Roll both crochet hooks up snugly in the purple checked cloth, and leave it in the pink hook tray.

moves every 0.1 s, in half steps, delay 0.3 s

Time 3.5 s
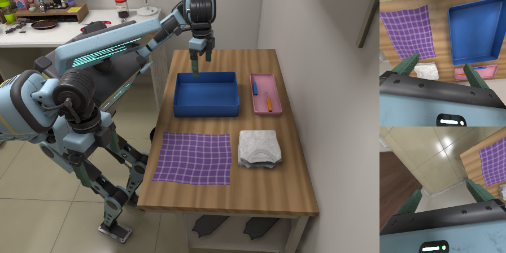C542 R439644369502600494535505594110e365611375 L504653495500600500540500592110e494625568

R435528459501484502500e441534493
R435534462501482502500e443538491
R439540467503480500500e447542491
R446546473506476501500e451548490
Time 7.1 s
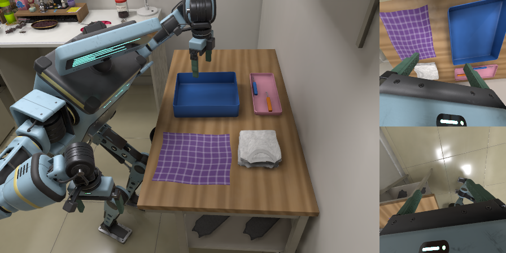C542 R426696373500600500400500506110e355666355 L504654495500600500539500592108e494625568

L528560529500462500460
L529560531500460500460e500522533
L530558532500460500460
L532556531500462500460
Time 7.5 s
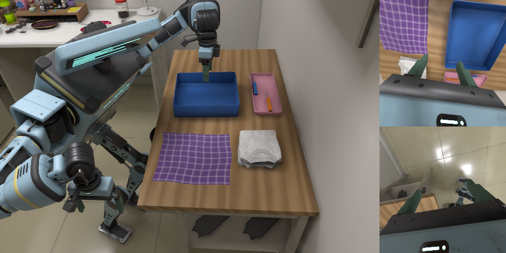C542 R426696373500600500400500506110e355666355 L510666501500600500513500599070e495630574

L534554534500462500460
L537552537500460500462
L538546539500460500500
L539544540500462500500
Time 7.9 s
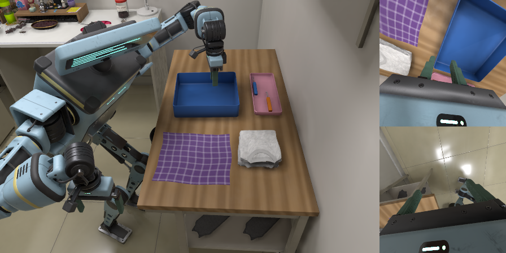C542 R426696373500600500400500506110e355666355 L517680509500600500480500598023e496637583

L542538544500462500500e492516526
L544534547500462500500e493514523
L547526547500462500500e493516523
L548522549500460500500e493514521
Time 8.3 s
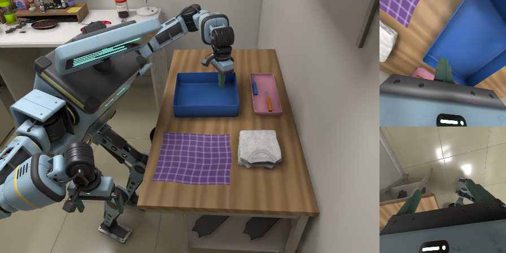C542 R426696373500600500400500506110e355666355 L525688517500600500456500590000e495642587

L551518552502460499500
L551512552502462499500
L551512552500462500500
L549510550500462500500
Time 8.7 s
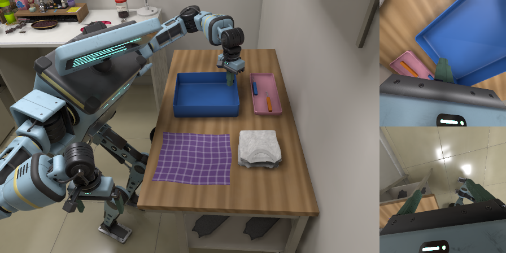C542 R426696373500600500400500506110e355666355 L535694527500600500432500573000e494645592

L549510550500462500500
L549512550502460499500
L551516552502460499500e500502500
L549518550499462498500
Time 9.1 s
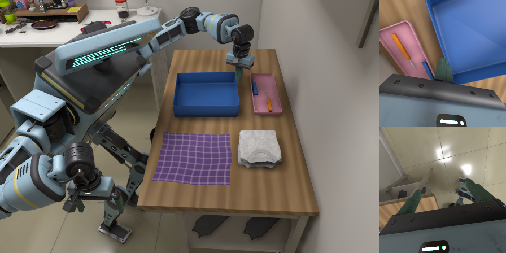C542 R426696373500600500400500506110e355666355 L546696539499600500414499551000e493648595

L551522552499462498500
L552528553500464500500
L548530549500472500500
L539526538502484499500
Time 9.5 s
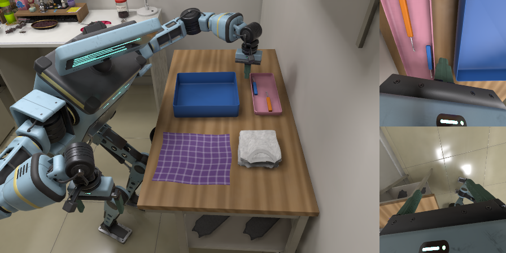C542 R426696373500600500400500506110e355666355 L557700550500600500403500523000e493649595

L522516521502494499500
L508506507
hold
hold
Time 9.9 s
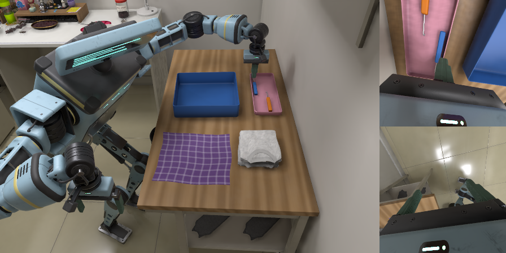C542 R426696373500600500400500506110e355666355 L566706559500600500400500506000e495652592

L505520496
L511540494
L511552494
L506550495
L503540498
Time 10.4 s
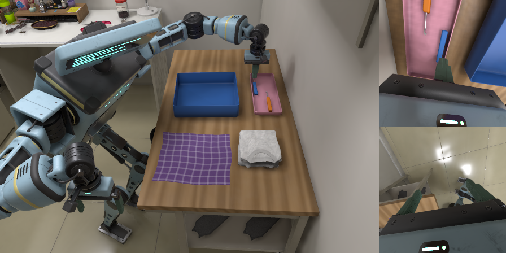C542 R426696373500600500400500506110e355666355 L567707559500600500400500506000e496653591

L500528497
L503514490
L502506480
R502502499 L505506474e509492483
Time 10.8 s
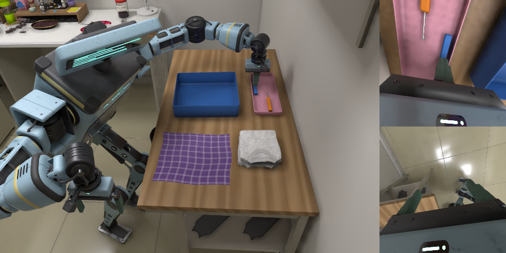C542 R426696373500600500400500506110e355666355 L568718558500600500400500506000e498657590

L505506474
L505506474
L504506476
L504506482
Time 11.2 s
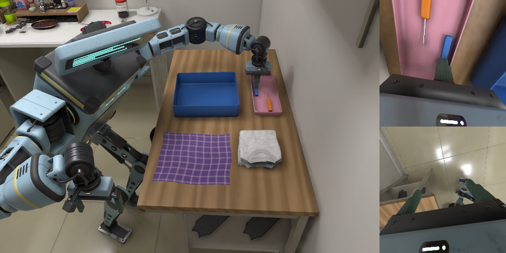C542 R426696373500600500400500506110e355666355 L569719555500600500400500506000e499657587

hold
hold
hold
L501506482
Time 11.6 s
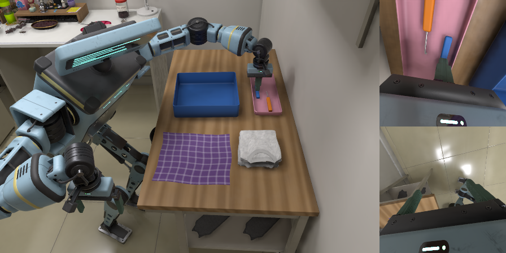C542 R426696373500600500400500506110e355666355 L570719551500600500400500506000e500656584

L502506463
L500506452
L500506452
L500506452
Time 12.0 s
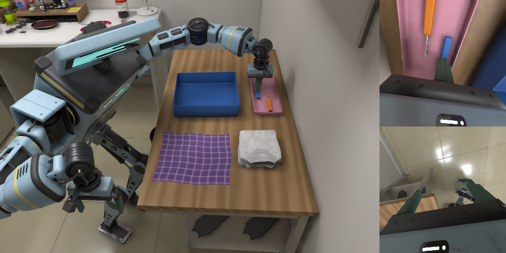C542 R426696373500600500400500506110e355666355 L570719548500600500400500506000e501656583

L502506450
L501506449
L501506449
L502506453
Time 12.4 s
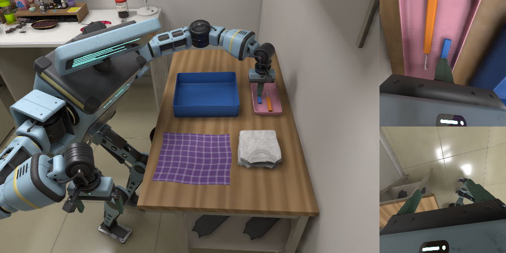C542 R426696373500600500400500506110e355666355 L570719538500600500400500506000e503656577

L502506460
L502506476
hold
hold
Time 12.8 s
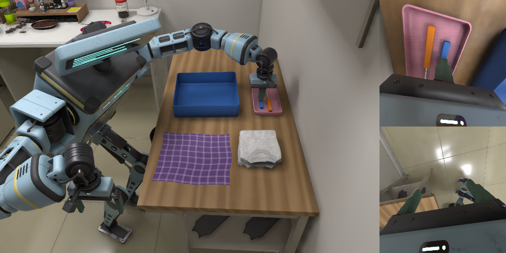C542 R426696373500600500400500506110e355666355 L570719528500600500400500506000e505657569

L500506500
L500504500500500500540
L505494504500500500540
L511482511498500501540
L519476521498500501540
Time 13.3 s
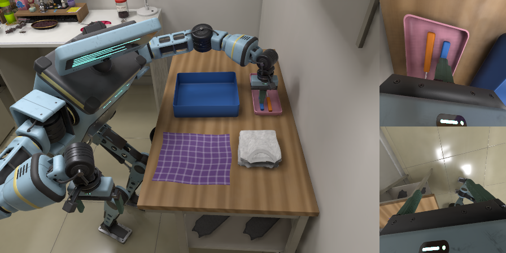C542 R426696373500600500400500506110e355666355 L570719526500600500400500506000e505657567

L522484526500500500536
L518506519
L510524510
L504530505
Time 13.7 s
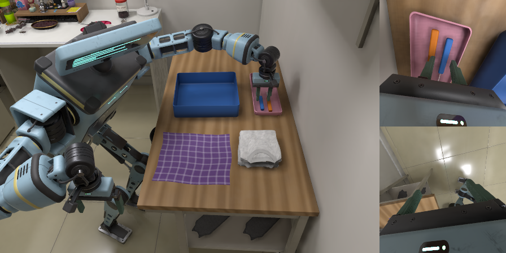C542 R426696373500600500400500506110e355666355 L573715529500600500400500506052e505656565

L502526503
L501516502
hold
hold
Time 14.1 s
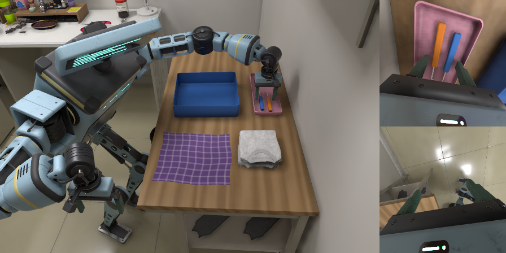C542 R426696373500600500400500506110e355666355 L575719531500600500400500506066e506659565

L500500500500500500460
L500500500500500500460
L500500500500500500460
L500500500500500500460
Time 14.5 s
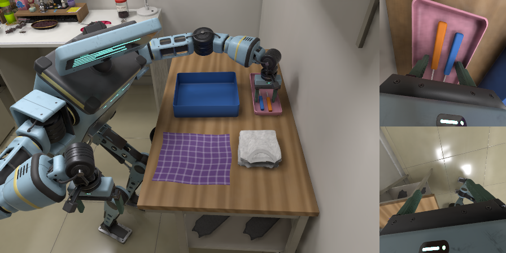C542 R426696373500600500400500506110e355666355 L575721531500600500400500506066e506660565

L500500500500500500466
hold
hold
hold
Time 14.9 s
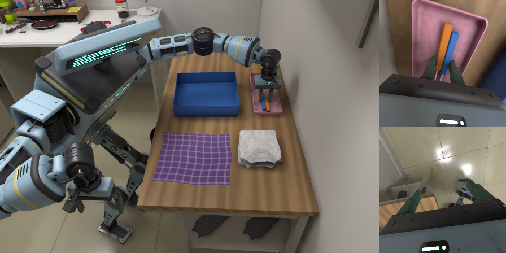C542 R426696373500600500400500506110e355666355 L575721531500600500400500506031e506660565

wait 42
L500498500
L500488500
L500474500
L500464500
L500462500
L500474500
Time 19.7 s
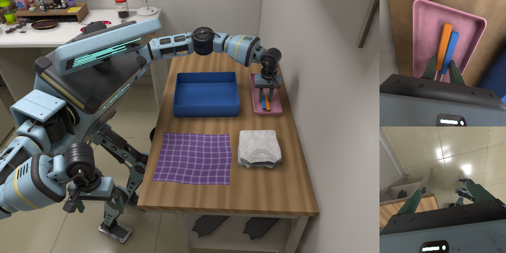C542 R426696373500600500400500506110e355666355 L575720531500600500400500506031e506659565

hold
hold
hold
hold
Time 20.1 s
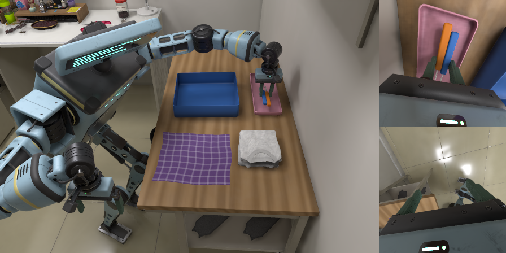C542 R426696373500600500400500506110e355666355 L575713531500600500400500506031e506656564

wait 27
R504500505500500500460 L499472498
R507500509500500500460 L494442495
R511500514500500500460 L477426480e491456507
R515500516500500500460 L456430463e486452518
R518502519500500500460 L435454449
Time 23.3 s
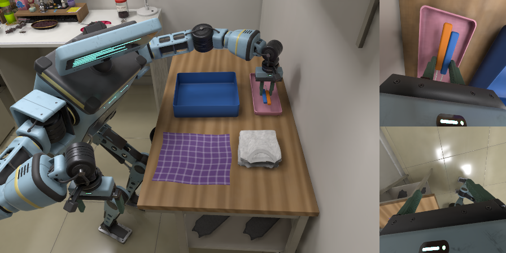C542 R427696374500600500400500506102e356666355 L575710531500600500400500506031e505655564

R520502522500500500466 L424480438
R524502524 L418496434
R525500526 L419498431
R524500527 L417500433
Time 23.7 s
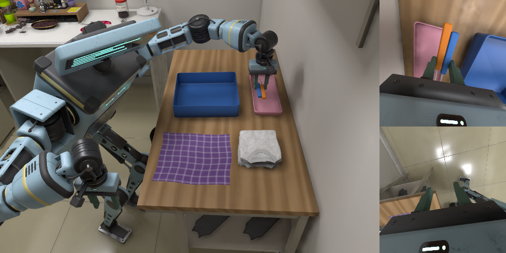C542 R430696377500600500400500506045e360666355 L564698522500600500400500506031e503647568

R524502527 L417500433500502500500e495480494
R525502526 L417500433
R525502526500502500500 L417500433
R522502526 L419500431
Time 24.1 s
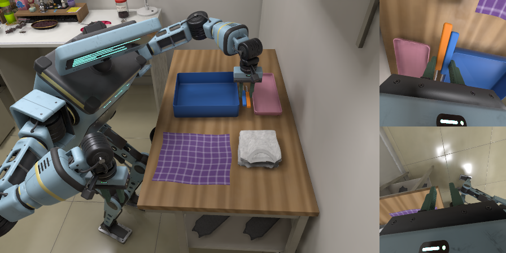C542 R435697383500600500400500506032e368667354 L547697508500600500400500506031e502644571

R522502526 L419500431
R524502527e534496501 L417500433e500482457
R524502527e534494504 L418500434e498480451
R524500527e531490504 L419500431e498484448
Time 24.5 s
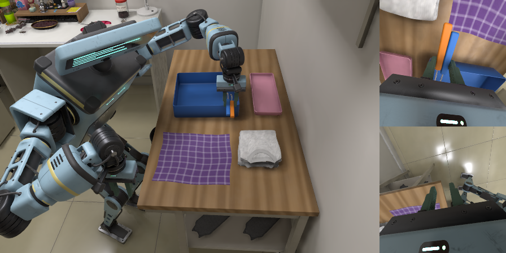C542 R440697389500600500400500507032e376668354 L529697493501600500400501506031e502640566

R525500526e531486504 L419498431498502501500e497486444
R525502526e532490505 L417500433e493484439
R524502524500502500500e532494505 L417500433
R524502527e529490505 L420500433
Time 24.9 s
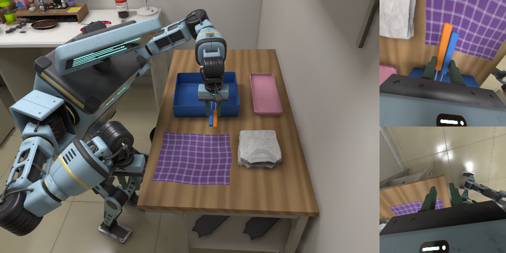C542 R445697394500600500400500507032e384667355 L511698478500600500400500507031e501636556

R524502527e532484508 L420502433500502500500
R524500527e528486506 L418506434
R522500526 L422520436
R521500524 L442550451
